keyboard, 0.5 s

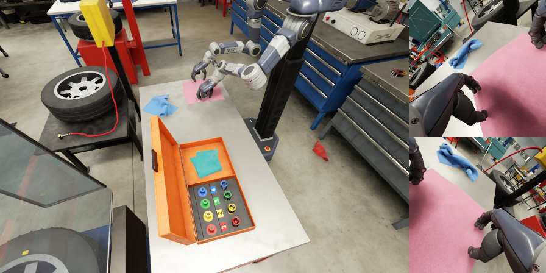R -47 794 1200, -1 100 -1, -98 -1 -21, 49, tips 14 15 124, 24 79 125, 6 79 125, -10 41 66, -22 39 60. L -4 794 998, -1 100 0, 98 1 21, 49, tips 14 -15 125, 24 -79 126, 7 -79 126, -10 -40 66, -21 -39 59. Base. Camera 817, -1 77 63, 100 1 0

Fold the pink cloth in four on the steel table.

R> f6 L> a1 f5 w1
